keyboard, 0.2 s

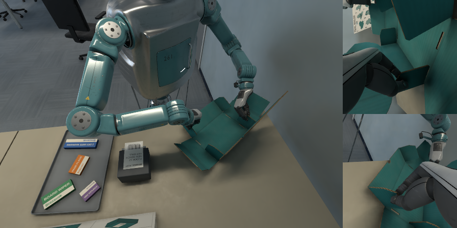R 89 599 404, 0 100 0, 78 0 63, 0, tips 16 38 124, 17 50 125, 6 43 66. L 368 616 465, 48 70 -53, 74 1 67, 0, tips 15 -40 123, 17 -52 125, 7 -45 63. Base. Camera 1464, 0 78 62, 100 0 0

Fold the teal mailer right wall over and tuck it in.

R> d7 f1 s4 middle 0 0 -2
